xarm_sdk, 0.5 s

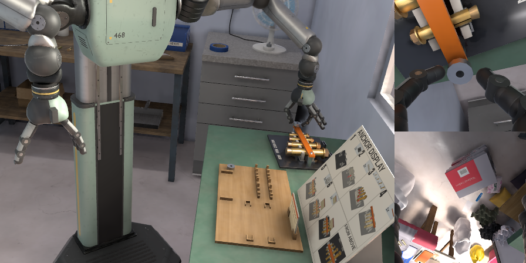R 381 -358 249, 0 0 -100, 0 100 0, 126, tips 0 -75 145, 23 74 147, 0 74 147, -23 74 147. L 282 665 84, 0 0 -100, -86 -52 0, 32, tips 0 26 145, 23 -102 129, 0 -24 146, -23 -102 129. Camera 1330 -633 788, -72 54 -44, 57 82 8
right.set_servo_cartesian([381.0, -358.0, 248.7, 180.0, -0.1, -180.0])
right.set_gripper_position(850)
right.move_thumb(0.0, -75.3, 145.1)
right.move_index(23.0, 73.6, 146.7)
right.move_middle(0.0, 73.6, 146.7)
right.move_ring(-23.0, 73.6, 146.7)
left.set_servo_cartesian([282.0, 664.8, 83.8, -180.0, 0.0, -58.9])
left.set_gripper_position(218)
left.move_thumb(0.0, 26.3, 144.6)
left.move_index(23.0, -102.4, 129.3)
left.move_middle(0.0, -23.7, 146.4)
left.move_ring(-23.0, -102.3, 129.1)

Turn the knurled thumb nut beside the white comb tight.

right.set_servo_cartesian([381.1, -357.9, 248.6, 179.9, -0.1, -180.0])
left.set_servo_cartesian([282.6, 664.6, 81.6, -179.8, -0.3, -12.3])
left.set_gripper_position(217)
left.move_thumb(0.0, 26.8, 144.9)
left.move_index(23.0, -102.3, 129.4)
left.move_middle(0.0, -23.0, 146.3)
left.move_ring(-23.0, -102.3, 129.5)
